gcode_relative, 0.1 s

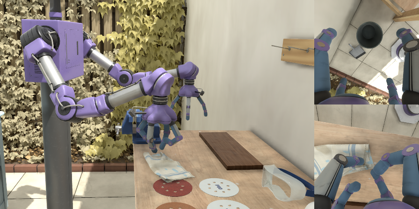R 618 -446 918, -1 -2 -100, 43 90 -2, 33, tips 0 -23 177, 34 0 133, 0 30 179, -34 0 132. L 737 258 892, 0 0 -100, 0 -100 0, 195, tips 0 110 179, 110 0 179, 0 -110 179, -110 0 179. Camera 717 -1598 1354, -9 97 -22, 99 10 3

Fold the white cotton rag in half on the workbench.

T1 G91 G1 X-0.2 Y0.3 Z-3.5 A0.0 B0.0 C0.0 S33.7
T2 G91 G1 X0.0 Y-0.1 Z0.0
